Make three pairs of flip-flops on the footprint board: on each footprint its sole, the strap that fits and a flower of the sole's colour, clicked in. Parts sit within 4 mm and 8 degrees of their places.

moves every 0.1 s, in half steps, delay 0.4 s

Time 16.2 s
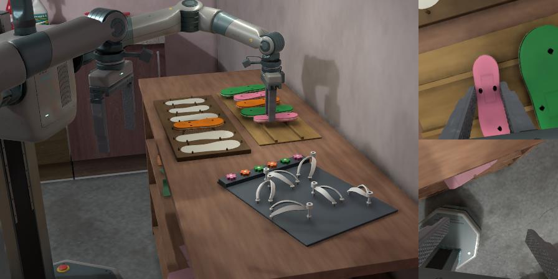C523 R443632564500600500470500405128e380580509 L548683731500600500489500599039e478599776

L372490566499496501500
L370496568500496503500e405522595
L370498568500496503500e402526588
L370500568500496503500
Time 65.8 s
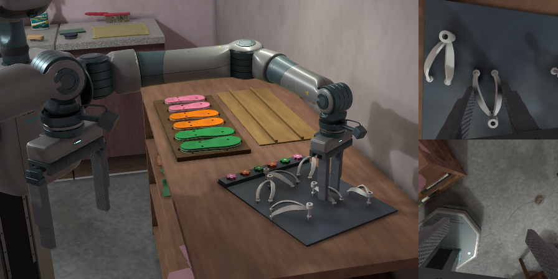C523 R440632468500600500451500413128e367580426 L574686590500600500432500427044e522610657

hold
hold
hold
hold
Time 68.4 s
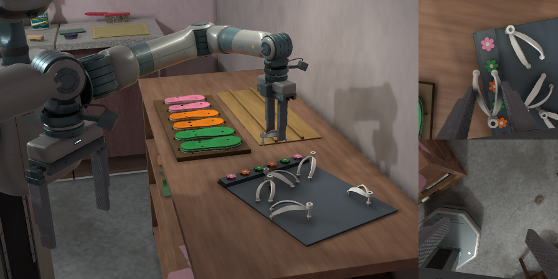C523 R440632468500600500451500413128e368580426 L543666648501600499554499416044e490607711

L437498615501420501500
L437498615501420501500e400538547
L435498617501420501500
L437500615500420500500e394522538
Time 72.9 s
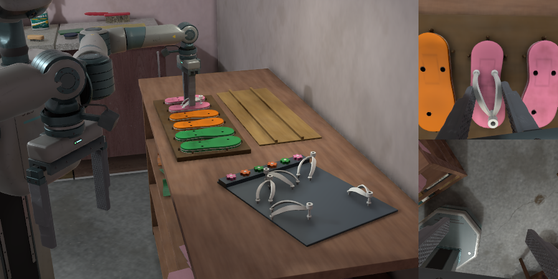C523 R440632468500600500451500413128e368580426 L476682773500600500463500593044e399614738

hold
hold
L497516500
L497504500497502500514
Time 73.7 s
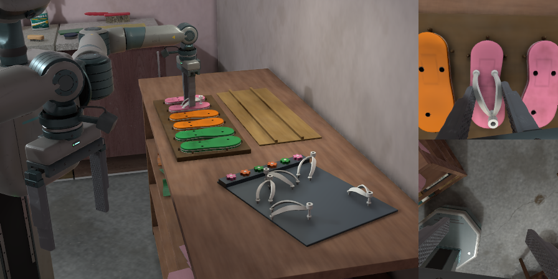C523 R440632467500600500451500413128e368580426 L476683773500600501462499593044e399614738

hold
R497500500 L497498500
hold
hold
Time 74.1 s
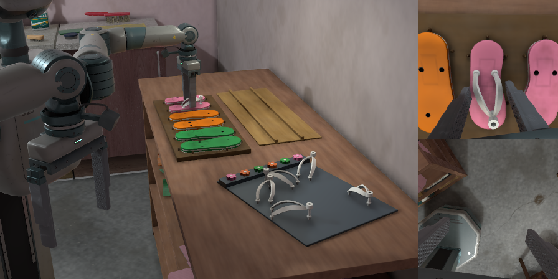C523 R441632468500600500451500413128e368580426 L476683773500600500463500593058e399614738

L497474500e500498500
L499452499
L505436488500498500500
L516438470
L535450440500492500500e515482502
L553462412500486500500e531488505
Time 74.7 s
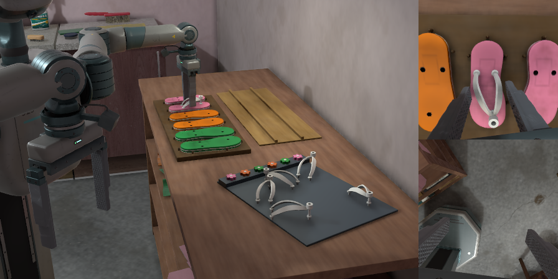C523 R440632468500600500451500413128e368580426 L476681773500600500463500593058e398614738

L567478392500478500500e539492505
L573488384500474500500e548496506
L573494381499470499500e556502506
L573496381499470499500e563500505
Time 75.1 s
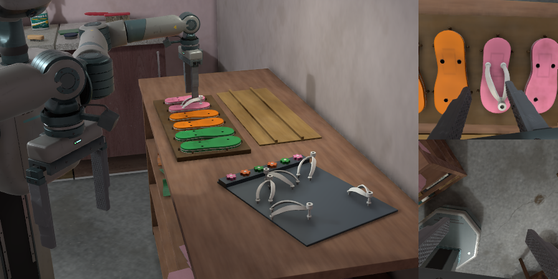C523 R440632468500600500451500413128e368580426 L480671767500600500461500592058e399610738

L573498381499470499500e575498503
L575500380499470499500e579498502
L575498380497468500500e592502498
L575496380497468500500e595500495
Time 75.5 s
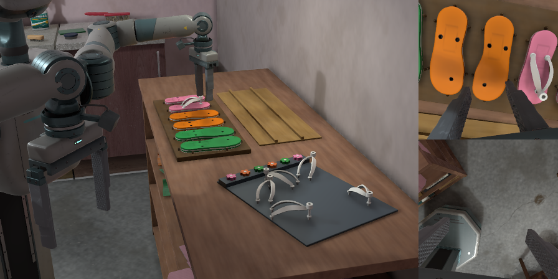C523 R441632468500600500451500413128e368580426 L492669748500600501447499585058e407609739

L573498381500468500500e600500491
L573498381500470500500e606500486
L575498380500470500500e612504481
L575498380499470499500e610508476
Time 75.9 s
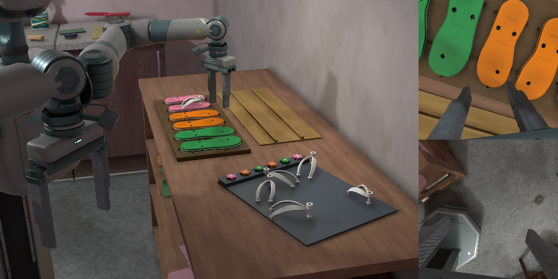C523 R441632468500600500451500413128e368580426 L504669731500600501435500576058e420608740

L575498380499470499500
L573498381499470499500
L573498381499468499500
L573498381499468499500
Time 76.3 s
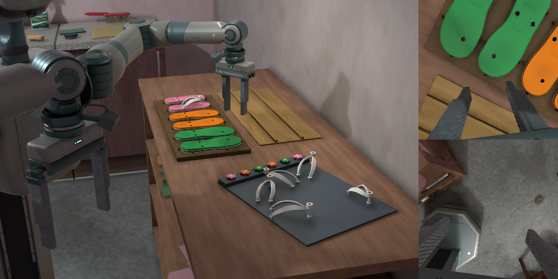C523 R440632468500600500451500413128e368580426 L519669708500600501421499561058e437608738

L575496380500470500500
L573496381500470500500
L575498380500470500500
L575498380499470499500
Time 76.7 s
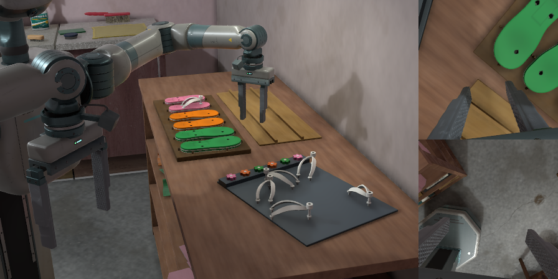C523 R441632468500600500451500413128e368580426 L532670688500600500411500545058e457609733

L573498381499470499500
L573496381500470497500
L573496381500468497500e600506402
L573498381500468497500e597500395
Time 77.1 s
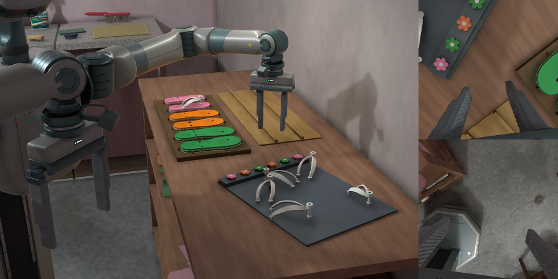C523 R441632468500600500451500413128e368580426 L545669668499600500404499529058e477611722

L575498380499470499500
L575496382499470499500
L575496382499470499500
L575498382501470499500
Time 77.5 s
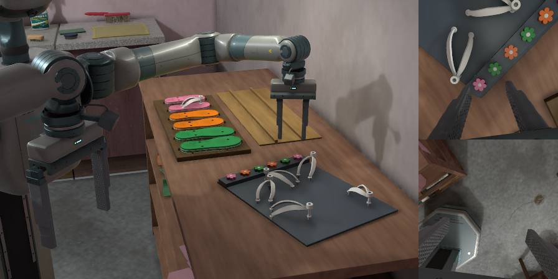C523 R440632468500600500451500413128e368580426 L558670648500600500401500511058e495613707

L573498381501470499500
L573498381500470497500
L572498382500470497500
L570500386500472497500
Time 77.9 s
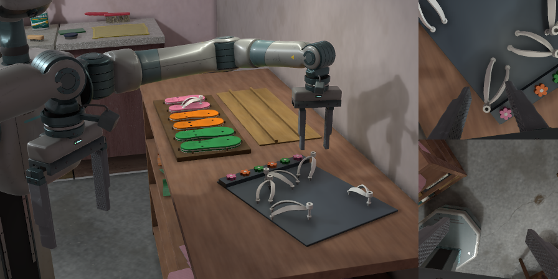C523 R440632468500600500451500413128e368580426 L572669628499600500400499493058e509613689

L564506400500480497500
L553512415500486497500
L537522443
L523526466
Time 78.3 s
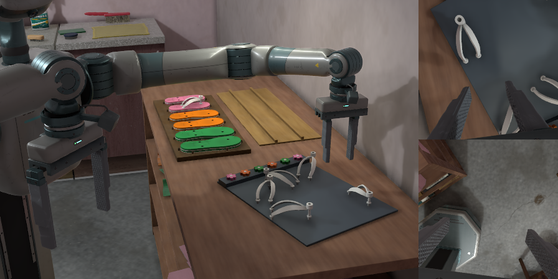C523 R440632468500600500451500413128e368580426 L585670608499600500403499475058e520613666

L511520485
L503510495
hold
hold
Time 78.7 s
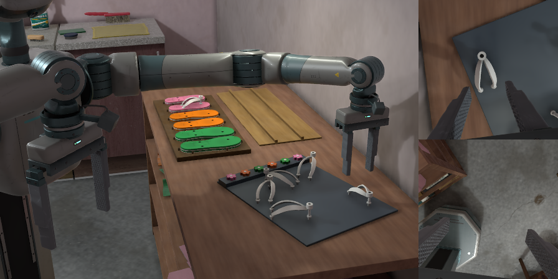C523 R440632467500600500451500413128e368580426 L594672594500600500406500467058e524613645

hold
hold
hold
L497498503
hold
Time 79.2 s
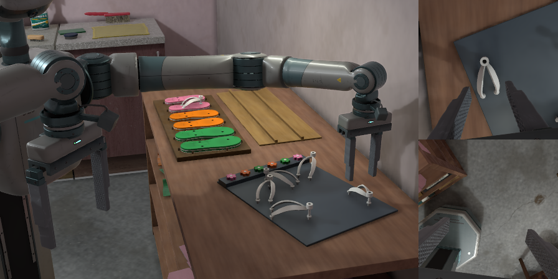C523 R440632467500600500451500413128e367580426 L595674593500600500405500467058e525614642

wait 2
L499514501
L499530501
L499546501
L499550501
L499546501
